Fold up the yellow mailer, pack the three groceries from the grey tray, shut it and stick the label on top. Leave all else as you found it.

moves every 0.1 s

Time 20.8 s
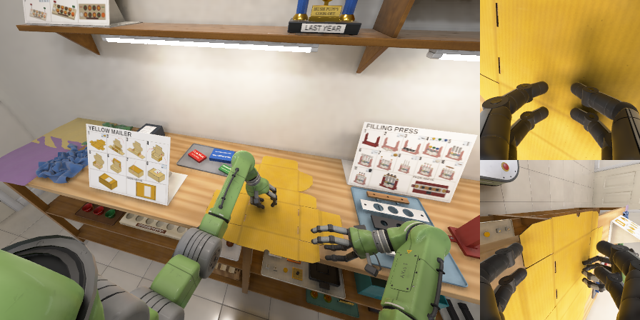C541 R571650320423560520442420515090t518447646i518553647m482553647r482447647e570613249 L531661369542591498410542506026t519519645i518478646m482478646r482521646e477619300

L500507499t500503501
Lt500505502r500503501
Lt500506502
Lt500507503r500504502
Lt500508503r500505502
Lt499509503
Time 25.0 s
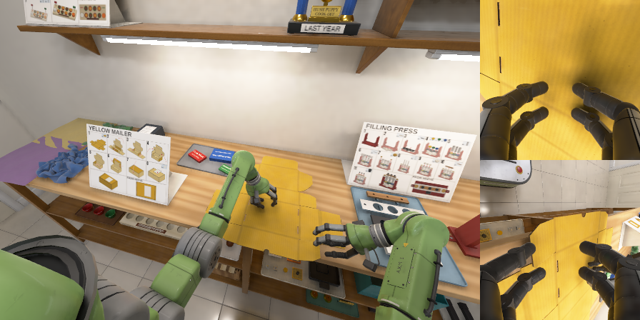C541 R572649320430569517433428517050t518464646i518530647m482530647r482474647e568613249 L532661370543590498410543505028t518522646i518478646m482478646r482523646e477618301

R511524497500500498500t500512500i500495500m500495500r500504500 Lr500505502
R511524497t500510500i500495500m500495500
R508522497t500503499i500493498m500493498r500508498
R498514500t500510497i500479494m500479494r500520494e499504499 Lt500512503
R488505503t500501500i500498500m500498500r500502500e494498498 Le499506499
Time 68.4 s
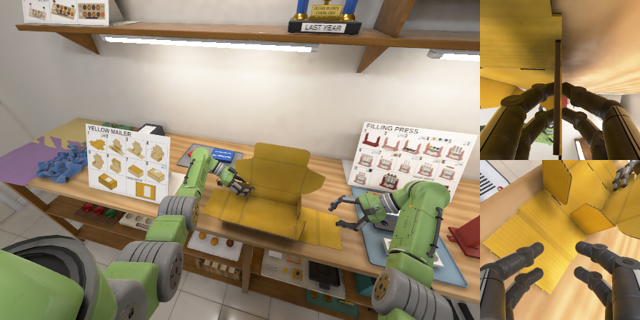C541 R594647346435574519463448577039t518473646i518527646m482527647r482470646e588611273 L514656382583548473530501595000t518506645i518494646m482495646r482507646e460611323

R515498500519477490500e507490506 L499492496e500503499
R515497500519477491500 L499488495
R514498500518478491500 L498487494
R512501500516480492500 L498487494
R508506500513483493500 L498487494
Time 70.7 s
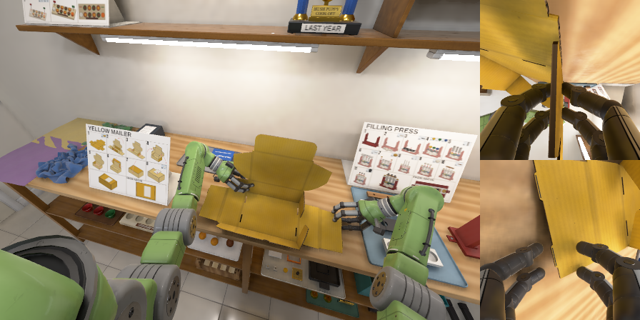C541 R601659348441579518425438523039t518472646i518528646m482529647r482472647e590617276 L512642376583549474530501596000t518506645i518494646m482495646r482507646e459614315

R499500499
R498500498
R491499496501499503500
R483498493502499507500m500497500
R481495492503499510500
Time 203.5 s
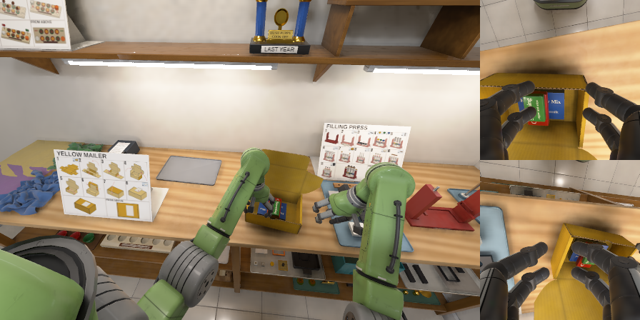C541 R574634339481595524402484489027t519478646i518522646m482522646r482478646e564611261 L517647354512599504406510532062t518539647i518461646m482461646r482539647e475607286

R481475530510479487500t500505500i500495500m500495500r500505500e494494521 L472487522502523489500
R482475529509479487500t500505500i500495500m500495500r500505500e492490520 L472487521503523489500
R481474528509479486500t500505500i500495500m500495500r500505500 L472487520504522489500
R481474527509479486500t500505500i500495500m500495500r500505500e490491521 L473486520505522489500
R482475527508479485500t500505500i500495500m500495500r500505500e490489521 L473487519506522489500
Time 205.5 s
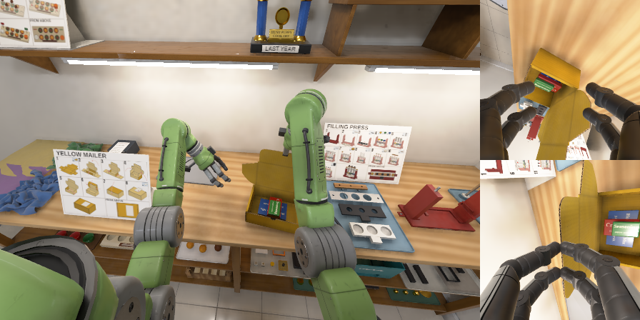C541 R549598382514585551475553419000t519494646i518507647m482506647r482494647e547597293 L485631379557582496479520596062t518539647i518461646m482461646r482539647e455601307

R502500498
Rt500503499
hold
hold
R502506501t500503498i500496498m500496498r500504498 L506495504501504499500t500494500i500506500m500506500r500494500
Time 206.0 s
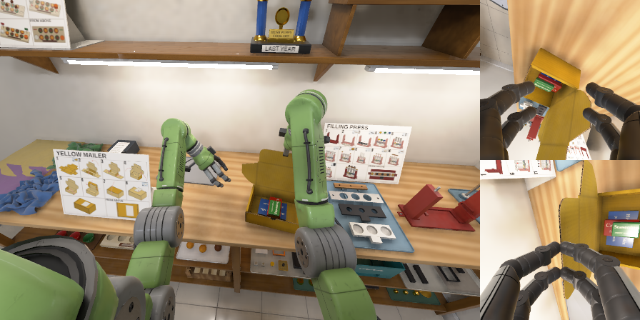C541 R549598382514585551475553419000t519494647i518507647m482506646r482494647e547597293 L485631379557582496479520596062t518539647i518461646m482461646r482539647e455601307

R503512504 L511491510503507497500t500489500i500511500m500511500r500489500
R504515506 L513489512504508497500t500488500i500512500m500512500r500488500
R504514504 L513490511503507497500t500488500i500512500m500512500r500488500
R500509493 L513489511504507497500t500498500i500501500m500502500r500498500
R497503483 L513489511504507496500t500494498i500508498m500508498r500491498
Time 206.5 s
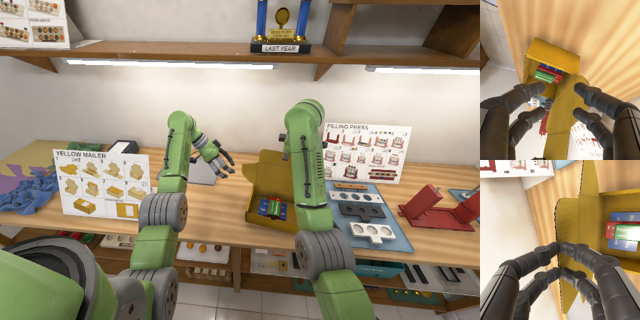C541 R550605383514585551475553419000t519494646i518507646m482506646r482494646e548601292 L491627385561579492493515599034t518524647i518475646m482475647r482525647e456596315

R495503478t500506497i500492496m500492496r500508496 L512488510504507496500t500497500i500502500m500502500r500497500
R495505479i500491496m500491496r500509496 L512489511504507496500t500496500i500504500m500504500r500495500
R496510482t500507497i500490495m500490495r500510495 L513489511505507496500t500498501i500503501m500503501
R497515485t500508497i500489495m500489495r500512495 L513489512505507497500t500495499i500509498m500509498r500491498
R498521487m500490496r500511496 L513490512504507497500t500499500i500501500m500501500r500499500
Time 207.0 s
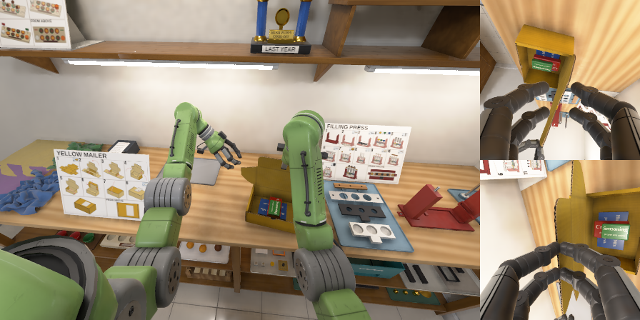C541 R547607374514584553475555420000t519495646i518506646m482504645r482494645e547607285 L498621392565575489508508599023t518520646i518480646m482481646r482519646e458591324

R498527489t500506498i500492497m500494498r500509497 L513490513504506496500i500500501m500499500
R499532492i500491497m500493498 L513491514505506496500m500497501
R500529495t500507498r500510497 L513492514504506496500
R500523495i500489496m500490496r500511496 L508494507503504498500
R499522494t500506498i500490496m500491496r500510496
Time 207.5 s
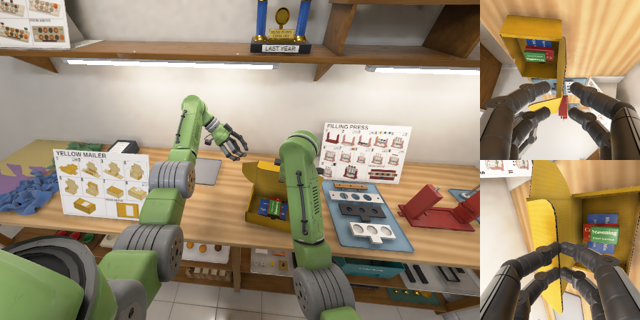C541 R546618369514585552475553419000t519496646i518507647m482505646r482494646e547615278 L504617398568572485520501598023t518520646i518480647m482480646r482520646e460584330

R499522495
R501521499 L500498497
R502521503
R503521507t500507497i500489495m500490496r500511496
R504521509t500508496i500487494m500489495r500512495
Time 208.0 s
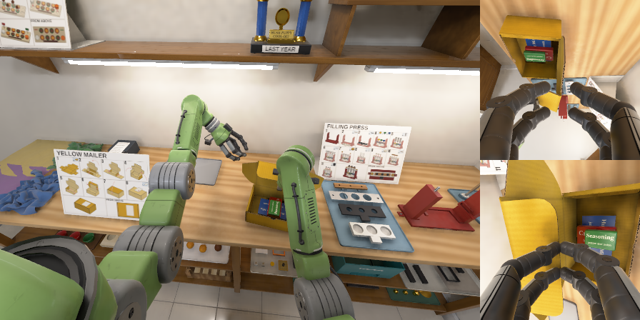C541 R546629370514585551475553419000t519495647i518507647m482505646r482494646e548620275 L504617398568572486520500598023t518520646i518480647m482480646r482520646e460585331

R503518507t500509496i500486494m500487494r500513494
R501507490500500501500t500510495i500485493m500486493r500514493
R500496473500499503500t500511495i500484492m500485492r500516492
R509489468500498507500i500483491m500483491r500517491
R522487473499497512500t500512494i500481490m500482491r500518491
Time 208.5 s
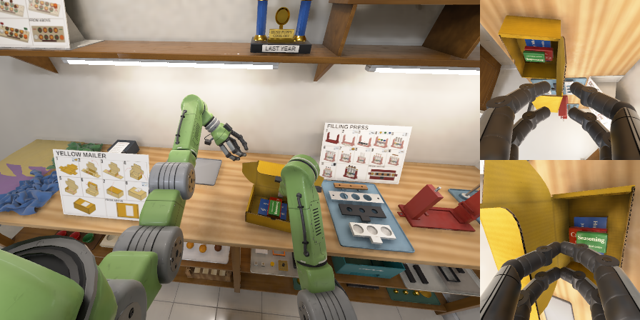C541 R548632363509585551474552418000t519496646i518506647m482505646r482494646e550624269 L504616398568572486520500598023t518520646i518480647m482480646r482520646e460585330

R537487480498495518500t500513493i500480490m500481490r500519490
R547487486498494522500t500514493i500479489m500480489r500520489
R552487491498494523500t500515492i500478488m500479488r500522488
R552487496497493523500i500477487m500478487r500523487
R547486503495493522500t500513493i500480489m500481490r500519490e542475523
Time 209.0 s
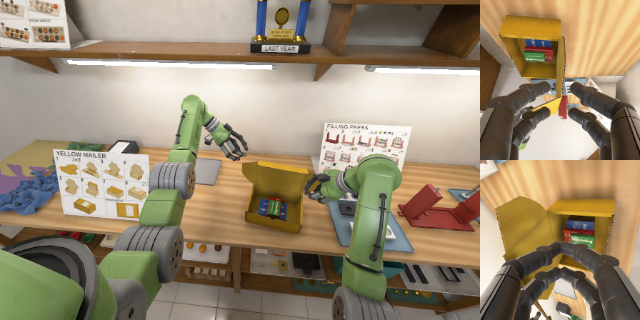C541 R570626357471584546466536413000t519496646i518506647m482505646r482495646e567617268 L503617398568572486520500598023t518520646i518480647m482480646r482520646e460585330

R541485512493493521500t500505497i500490496m500491496r500509496e542469532
R534486523491492518500t500501498i500496498m500497498r500504498e524479521 Le500502502
R527487529491492516500m500497498r500503498e536449543
R518490529490492512500i500497498m500497498
R510489525493494508500t500503499
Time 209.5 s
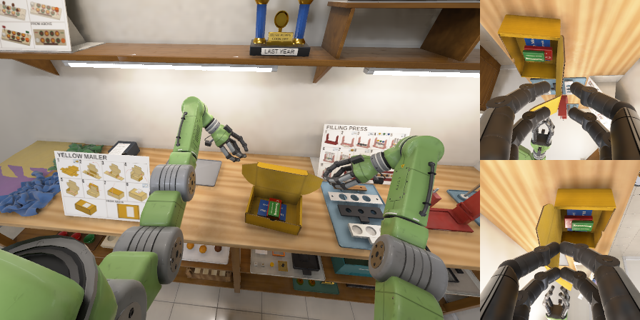C541 R586621369440575526472511405000t519494646i518506646m482506646r482494646e587597287 L503619398568572487520500598023t518520646i518480647m482480646r482520646e459587330

R506495521494496506500
R505492521495497505500
R502495513496498503500
R499498505
hold
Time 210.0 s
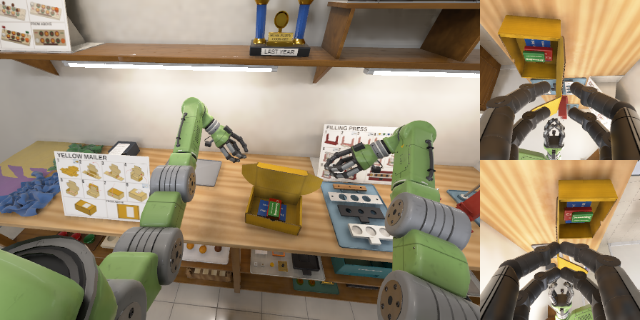C541 R589619377432571516477499403000t519494646i518507646m482506646r482494646e593580299 L503619398568572486520500598023t518520646i518480647m482480646r482520646e459587330

hold
hold
hold
R498499498
R497498497 L500499497
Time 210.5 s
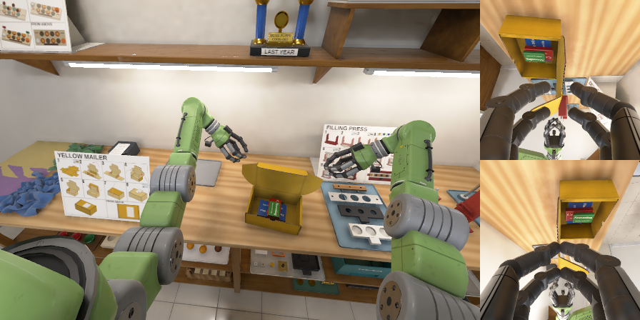C541 R588619377432572516476500403000t519494646i518507646m482506646r482494646e593581299 L503619398568572486520500598023t518520646i518480647m482480646r482520646e459587330

Rr500503498 L500499497
hold
hold
R498506498499502500500t500502499m500497499r500503499 L501505500499500500500
R496513499498503500500t500497500i500502500m500503500r500498500 L504512502498500500500
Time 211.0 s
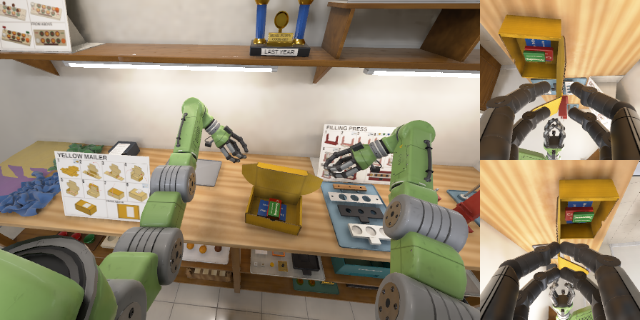C541 R588619377433572517475499403000t519494646i518507646m482506646r482493646e593582299 L504620398568572486520501598023t518520646i518480647m482480646r482520646e460588330

R496517500497503501500t500488500i500510500m500511500r500489500 L505516502497501501500
R496517501498503501500t500484501i500515501m500516501r500485501 L505516502
R495519500499502500500m500513501 L505517500499500500500
R494521498499502500500t500495500i500507500 L505520497
R493522498m500502500r500498500 L504522496
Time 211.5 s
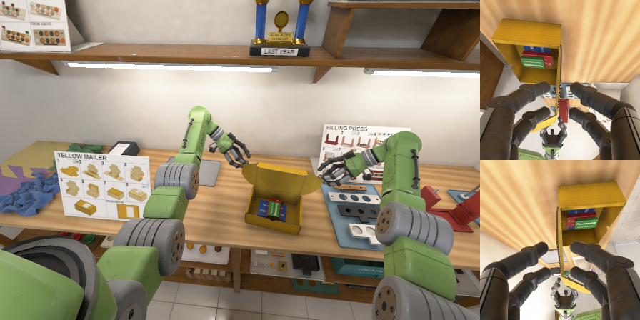C541 R585630378433572517471495404027t519478647i518521647m482521647r482479647e591588298 L506630399567572482521505598023t518520646i518480647m482480646r482520646e461589332

R493522498 L505523495
R493523498m500499500 L505523495
R494522499t500501500i500499500r500501500 L505522496
R496513499 L503513497
R498503498m500499500
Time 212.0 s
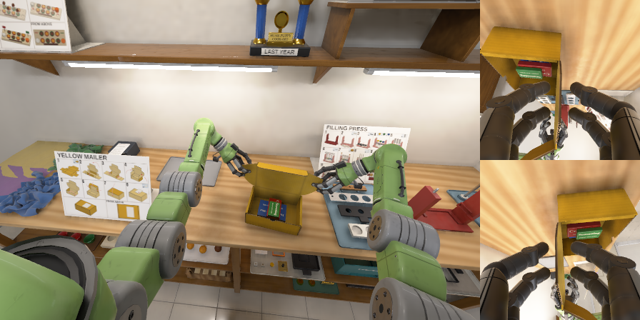C541 R583641378432572517471495405025t519479646i518521646m482521647r482479647e590594298 L509641398567572482521505598023t518520646i518480647m482480646r482520646e462595331

R499499497
hold
hold
hold
hold
R500498498
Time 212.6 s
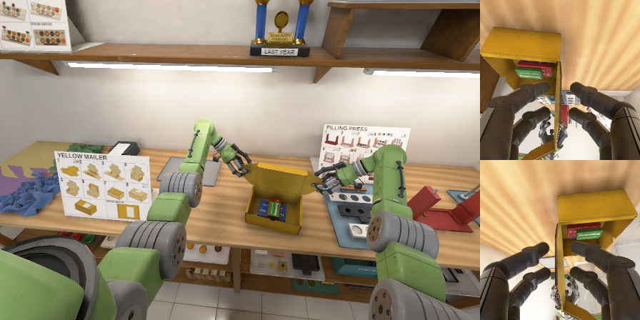C541 R583642378433572517471495405025t519480646i518520646m482520647r482480647e589595298 L509641398567572483520504598023t518520646i518480647m482480646r482520646e463595331

hold
hold
hold
Rt500504500i500495500m500495500r500505500 Lt500496500i500506499m500504500r500496500
hold
Rt500504500i500495500m500495500r500505500 Lt500496500i500506500m500504500r500495500
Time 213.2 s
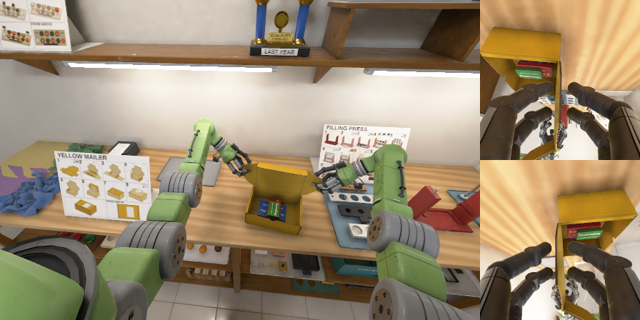C541 R583641378433572517471495405017t519483646i518517647m482516647r482483647e590595298 L509641398567572483520504598015t518516646i518485646m482483646r482517646e463595331

Rt500504500i500495500m500495500r500505500 Lt500496500i500505500m500505500r500495500
Rt500504500i500495500m500495500r500505500 Lt500496500i500504500r500495500
Rt500504500i500495500m500495500r500505500 Lt500496500i500505500m500505500r500495500
Rt500504500i500495500m500495500r500505500 Lt500496500i500505500m500505500r500495500
Rt500504500i500495500m500495500r500505500 Lt500496500i500505500m500505500r500495500
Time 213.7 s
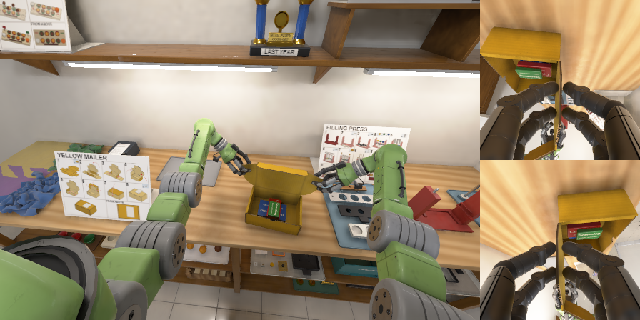C541 R583641378433572517471495405005t519489646i518510647m482510647r482490647e590595298 L509641398567572483520504598003t518510646i518491647m482489647r482510647e463595331

Rt500504500i500495500m500495500r500505500 Lt500496500i500505500m500505500r500495500
Rt500505500i500495500m500495500r500505500 Lt500495500i500501500m500501500r500495500
Rt500504498i500493497m500492496r500508496 Lt500491496i500514493m500514494r500487494
Rt500514492i500479488m500477487r500522487 Lt500482489i500528482m500528483r500474483
Rt500523486i500467477m500465476r500534477 Lt500475483i500538472m500538473r500465474
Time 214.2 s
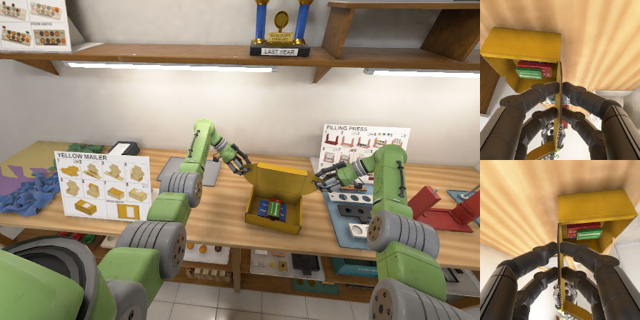C541 R583641378433572517471495405000t519492646i518506646m482507646r482493646e590595298 L509641398567572483521504598000t518507646i518494646m482492646r482505646e463595331

Rt500525484i500465474m500463473r500537473 Li500537473m500536474r500466475
Rm500464474r500536474 Li500536474m500536475r500467476
Rt500524485i500466475 Lt500477485
R499499495500505499500 L498498496500495500500m500535476
R497499491501513499500e490536479 L498499491501487501500e498533477
R495499486501520499500 L497499486501480501500e497547467
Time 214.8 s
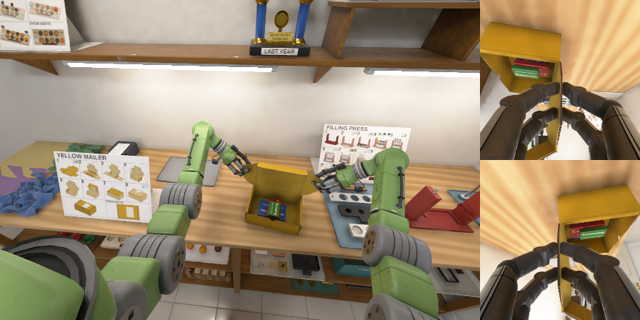C541 R582641376436572526459496409000t518493645i518505645m482506646r482494646e587602293 L509641396568573492508504600000t518506645i518494646m482492646r482505645e462602326

R493498484501524499500 L498498483501476501500e499546462
R491499485500526499500 L500498483501474500500
R490499487500527500500 L502499484501474500500
R489500489501527500500 L504500485501474500500
R488500491501527500500 L505499486501474500500
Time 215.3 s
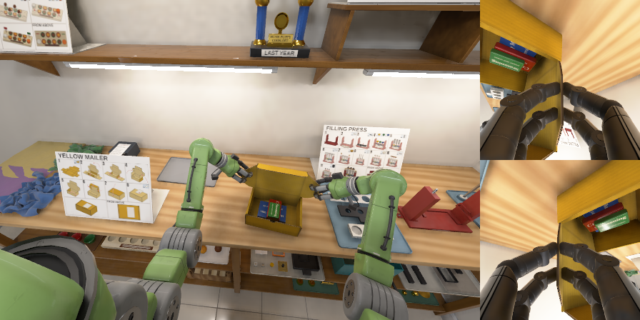C541 R579642371458573553421499439000t519493645i518505645m482506646r482494646e576623274 L509642390563573526461501592000t518507645i518494645m482493645r482505645e463624305

R487500492501526500500 L507499486501474499500
R486500492501526500500 L508500487501475499500
R486500494501527499500 L509500488501475500500
R485500495501527499500 L511500488501474500500
R485501496502527500500 L512500488502473499500
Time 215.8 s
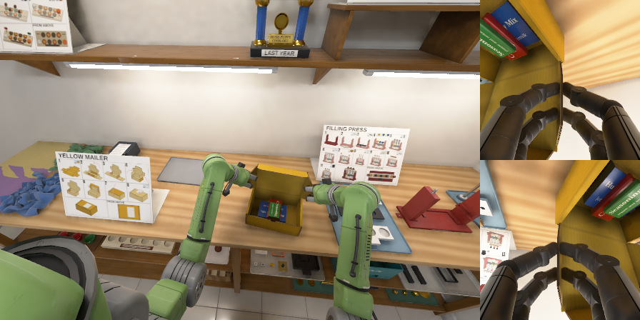C541 R573642369489573568401500484000t519493645i518505645m482506646r482494646e563632261 L513642385544573553423500563000t518507645i518494645m482493645r482505645e467633288

R484502496504527500500 L512501488504473498500
R483504495507527499500 L512503487507473497500
R484506493511525499500 L511506485510475496500
R485508491514521498500 L508508484513480494500i500535475
R488511489517514497500 L504510484515487494500
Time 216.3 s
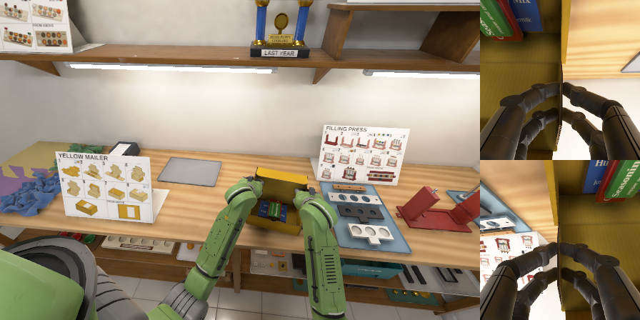C541 R566644365523559577404500528000t519493645i518505645m482506646r482494646e554638248 L517644379520559578403501525000t518507645i518494645m482493645r482505645e468639272

R491513488518507496500 L501513485517493494500
R495514487519501495500i500466477 L499515487519498494500
R497515488519498494500 L497516488519501495500
R497516489518498494500 L496516490518502496500
R497516491517498494500 L496516491518502497500
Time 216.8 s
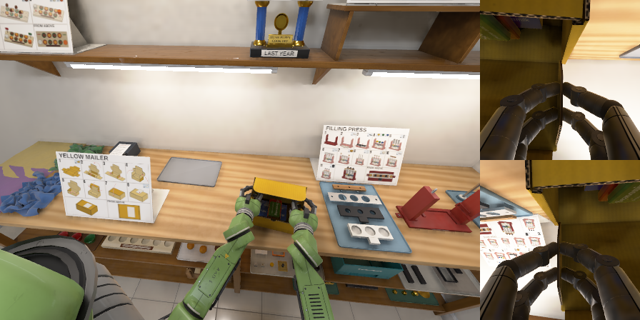C541 R565651360528529591404499529000t519493645i518505645m482506646r482494646e555644229 L515650374522530593403502523000t518507645i518495645m482493645r482505645e458645255

R498514492516499495500 L497516493517502497500
R498514493514499495500 L499515493515501496500
R498513494513499496500 L499514494513500496500
R498511495511500497500 L500512495511500497500
R498506497507500498500 L501508497507501499500
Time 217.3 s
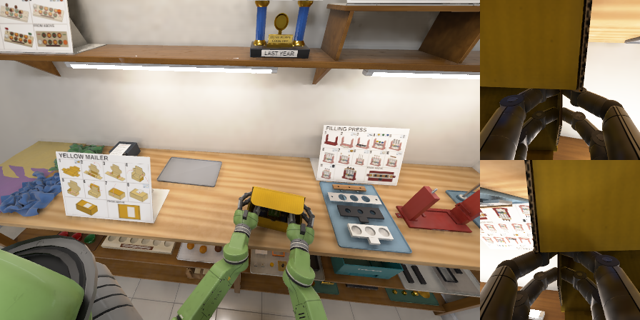C541 R564657357528507596404498528000t519493645i518505645m482506646r482494646e556647221 L515656371524506597403502524000t518507645i518494645m482493645r482505645e453647249

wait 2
Rt500523486i500467477m500466476r500535476
Rt500511495i500483492m500482491r500518491
Rt500499500i500499500m500499500r500501500
Ri500501500m500501500r500499500
Rt500499500i500502500m500502500r500499500
Rt500499499i500502499m500502499r500499499
Rt500498499i500503499m500503499r500498499
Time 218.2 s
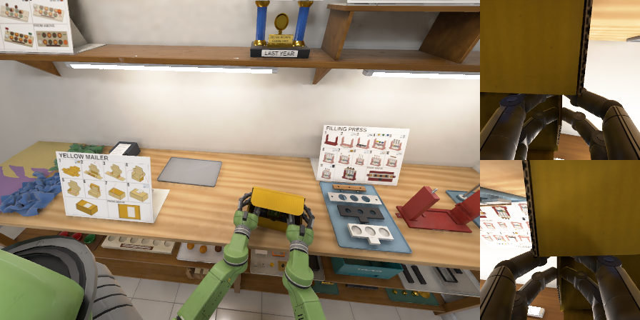C541 R564657357528505596404499528002t519490646i518508646m482508646r482490647e556647221 L515657371525505597403501525000t518507645i518494645m482493645r482505645e454648249

Rt500490500i500511500m500510500r500490499
Rt500487501i500512501m500512501r500487500
Rt500488501i500510501
Rt500497501r500496501
Rt500502500
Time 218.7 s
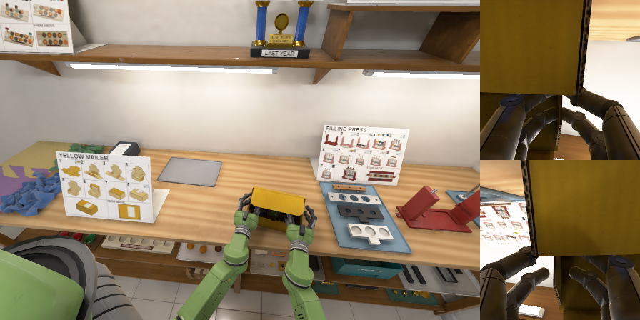C541 R564657357528505596404499528028t519476647i518520646m482520647r482478646e556647221 L515657371525505597403501525000t518507645i518494645m482493645r482505645e454648249

Rm500501500
R498499491r500501500 Li500535476
R495499478500499500500
R496498470
R502496470
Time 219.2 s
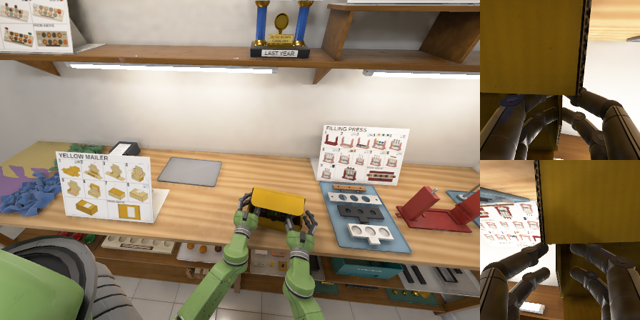C541 R562657350527506596404499527026t519479646i518521646m482521647r482479647e557646214 L515657371525505597403501525000t518507645i518494645m482493645r482505645e454648249

R515495476
R530495483500499500500
R533493490497500501500
R526490495493500502500
R519488500491500503500
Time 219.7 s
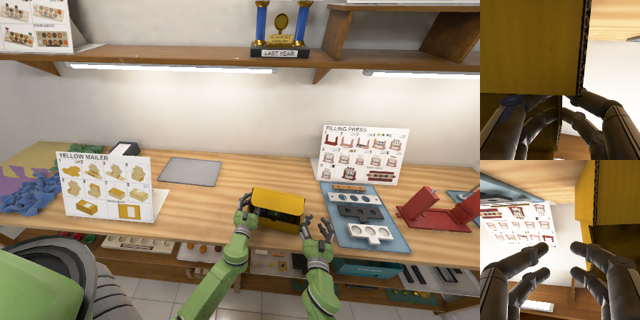C541 R575654342526511596404498526026t519479646i518521646m482521647r482479647e553641205 L515657371525505597403501525000t518507645i518494645m482493645r482505645e454648249

R514484504487501504500
R509480509481500505500
R505478513477499507500
R503475516474499509500
R503474517471499510500
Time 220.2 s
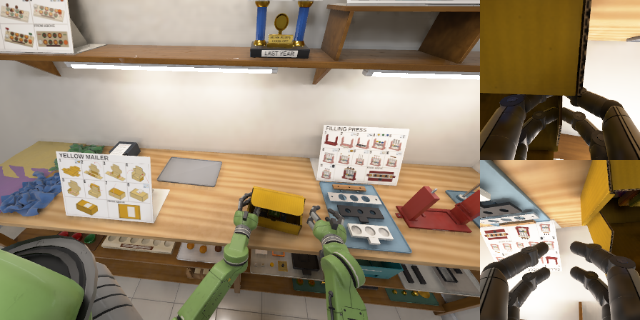C541 R580645347523546586404498527026t519479646i518521646m482521647r482479647e553631219 L515657371525505597403501525000t518507645i518494645m482493645r482505645e454648249

R503474518470499510500
R502476519470499509500
R497481521472500508500e514467574 Le500501500
R491487524475500508500e512470571
R483495528479499507500
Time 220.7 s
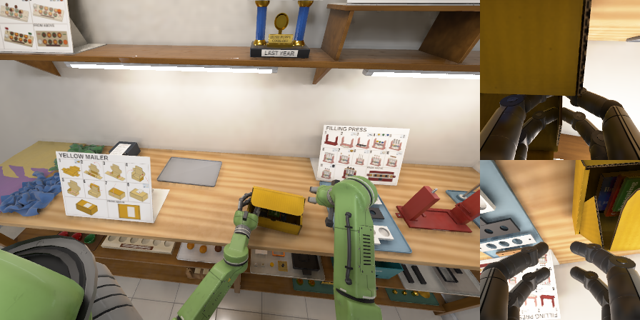C541 R578635358511584553404496527026t519479646i518521646m482521647r482479647e559616256 L515657371525505597403501525000t518507645i518494645m482493645r482505645e454648249

R476502532482499506500
R470508534484500505500
R468510533487500505500
R471512526490499504500
R478513516494499503500
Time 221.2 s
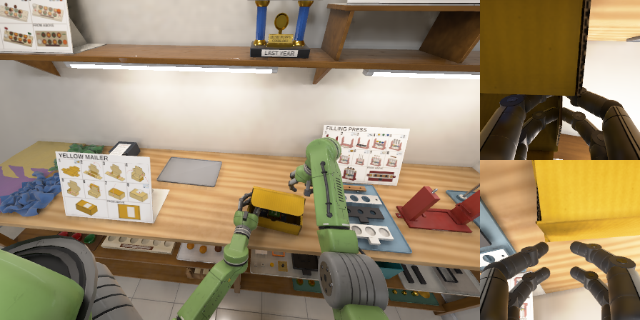C541 R563640373503596527404495528026t519479646i518521646m482521647r482479647e557601282 L515657371525505597403501525000t518507645i518494645m482493645r482505645e453648248

R487513502497500502500
R493512492
hold
hold
R500503498
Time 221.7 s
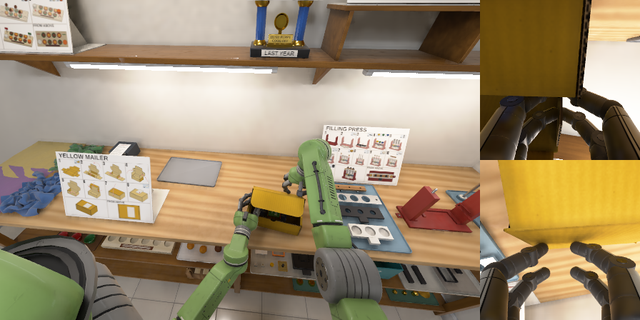C541 R559644373501597524404494528026t518479646i518521646m482521647r482479647e556602283 L515657371525505597403501525000t518507645i518494645m482493645r482505645e453648248

hold
Lt500483491i500526485m500526485r500474484
Lt500495498i500508497m500508497r500492497
Lt500501500i500499500m500499500r500501500
Rt501501501 Lt500501500m500499500r500501500
Lt500501499i500499499m500499499r500501499
Lt500502499i500498499m500498499r500501499
Rt501501500 Lt500506500i500492500m500494500r500508500
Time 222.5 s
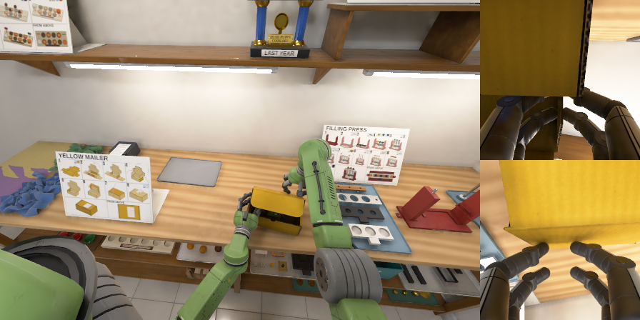C541 R559644373501597524404494527025t518479647i518521646m482521647r482479647e556602283 L515657371525505597403501525003t518510645i518491645m482490645r482509645e453648248

Lt500512501i500487501m500488501r500514501
Lt500509501i500489501m500490501r500512501
Lr500507501
Lr500502500
hold
Rt501500499
hold
L499499496
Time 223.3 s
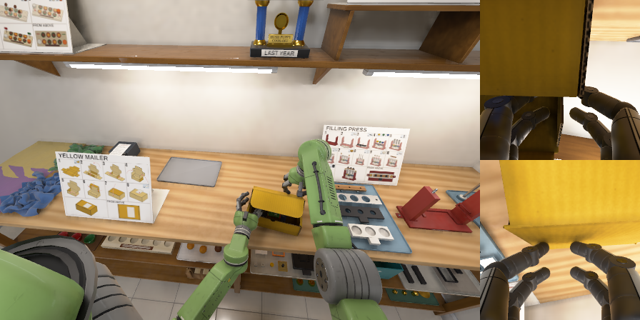C541 R559644373501597524404494528025t519480646i518521646m482521647r482479647e556602283 L515657371525505597403501525025t518520646i518479646m482479646r482521646e453648248

Rt500499500 L496498485
L493498474500499500500
L489498471
L485496477
Rt500499501 L475495489
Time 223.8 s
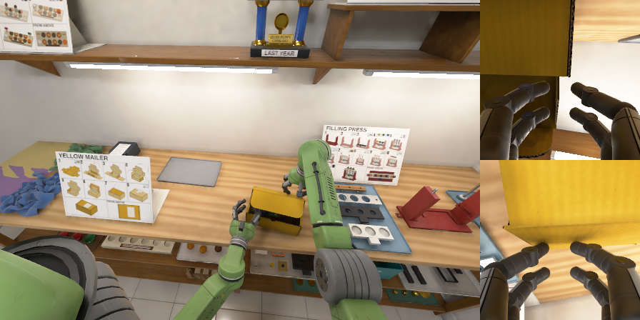C541 R559644373501597524404494528025t519479646i518521646m482521647r482479647e556602283 L511656360524506597403501524025t518520646i518479646m482479646r482521646e446646240

L466494500499499500500
R500502498 L466491503495499501500
R500503497 L471486502491498503500
R500504496 L482481497485498504500
R500503496t500498501 L493480493480499506500
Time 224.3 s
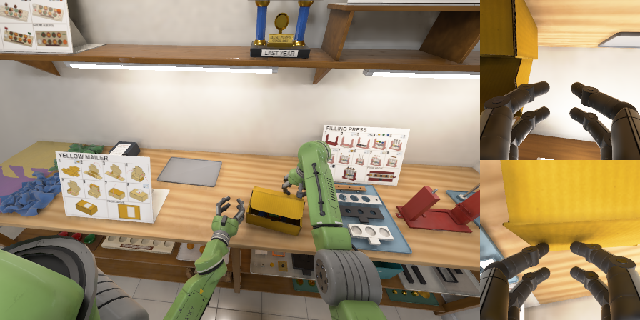C541 R559645372501597524404494528025t518480646i518521646m482521647r482479647e556603282 L495651360521519596402501521025t518521646i518479646m482479646r482521646e446641231

R500502496 L500478489476500507500
R500502497 L503477488473499508500
R500502498 L507478487472499507500
L511479487472500506500
L518483488475500505500
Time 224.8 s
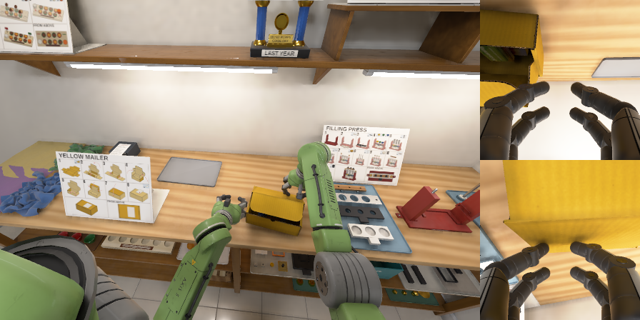C541 R558645372501597524404494528025t518479647i518521646m482521647r482479647e556603282 L497641353516563576402499521025t518521646i518479646m482479646r482521646e453636246

Rt501498501 L525487489478500504500
L534491490481501501500
L542495490483502499500
L548499490484502497500
L549500490485502497500
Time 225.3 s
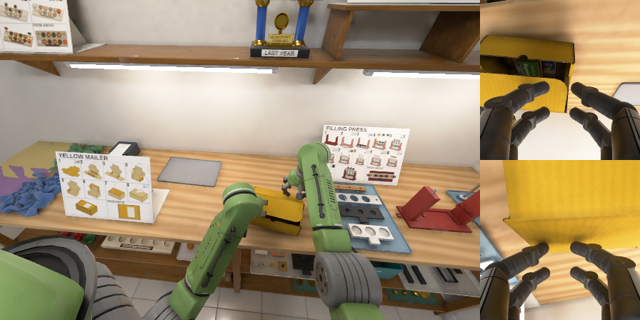C541 R558645372501597524404494528025t518479647i518521646m482521647r482479647e556603281 L516637347517585551403506523025t518521646i518479646m482479646r482521646e466627265

Rt501497500 L534500492490501497500
L514499496
hold
hold
hold
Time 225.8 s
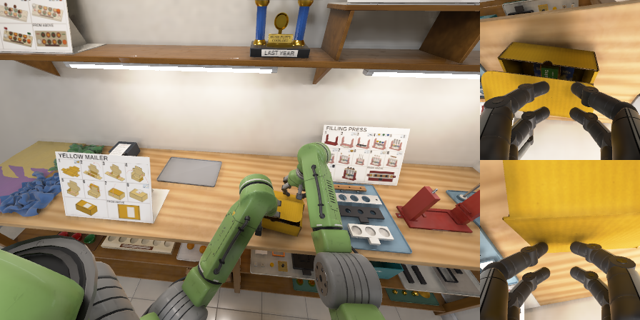C541 R558646371501597524404494528026t519478646i518521646m482521647r482479647e556603281 L525637345519588543403510523025t518521646i518479646m482479646r482521646e470623269

hold
L501500500
Rt500499501 L501501500
hold
Le498491498
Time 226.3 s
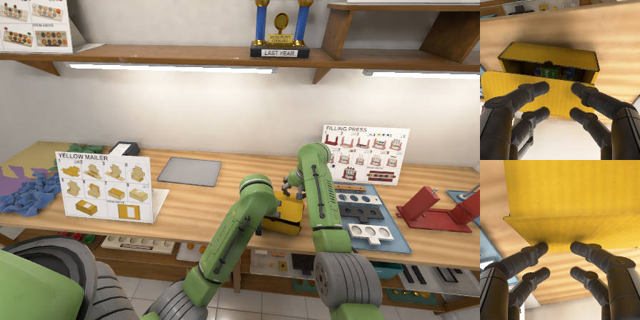C541 R558646371501597524404494528026t519478647i518521646m482521647r482479647e556603281 L525638346520588543403510523025t518521646i518479646m482479646r482521646e470624269

hold
Rt500499500
L500502500500501500500
L499508501
L499514502500502501500
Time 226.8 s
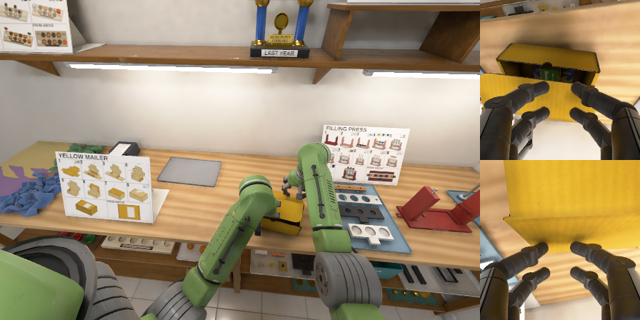C541 R558646371501597524404494528026t519479647i518521646m482521647r482479647e556603281 L525640346520588543404510524025t518521646i518479646m482479646r482521646e470623268

L499516502500502501500
R500500498t500500501 L499515502500502500500
R500502495500502500500 L499514500
R501502494500503500500 L500512499
R500502495t500499500 L500511500
